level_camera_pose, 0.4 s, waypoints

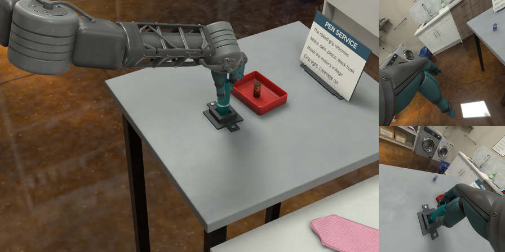R 72 837 1079, 1 100 3, 32 -3 95, 20, tips 15 29 124, 25 64 125, 7 64 125, -10 42 56. L -331 779 1404, 0 100 0, -71 0 -70, 96, tips 15 12 123, 21 -106 124, 4 -106 125, -13 -107 122. Camera 916, 0 66 75, 100 1 0
R518709520501600503532497595020t500500500i500500500m500500500r500500500 L417695601500600500429500430096t500500500i500500500m500500500r500500500

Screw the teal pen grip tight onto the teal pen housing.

R518709520503600502568497573005t503511497i499493498m500494498
